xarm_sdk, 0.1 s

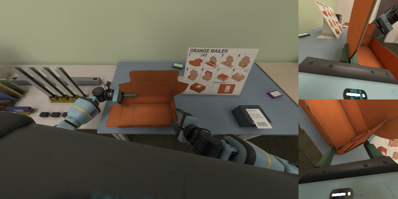R 404 -86 855, 69 35 -64, 72 -16 68, 88. L 514 164 866, 18 -98 1, -97 -18 -15, 3. Base. Head 10 55. Camera 168 13 1338, 57 10 -82, 18 -98 0
right.set_servo_cartesian([404.2, -85.6, 855.4, 133.2, -21.0, 98.4])
right.set_gripper_position(678)
left.set_servo_cartesian([514.2, 163.9, 866.3, -86.2, -81.4, -173.5])
left.set_gripper_position(20)
base.move(0.0, 0.0, 0.0)
head.move(10.3, 54.9)

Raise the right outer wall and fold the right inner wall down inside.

right.set_servo_cartesian([407.5, -85.6, 854.4, 133.2, -21.0, 101.9])
right.set_gripper_position(632)
left.set_servo_cartesian([513.3, 162.5, 866.3, -87.0, -81.3, -173.2])
left.set_gripper_position(1)
base.move(0.0, -0.1, 0.0)
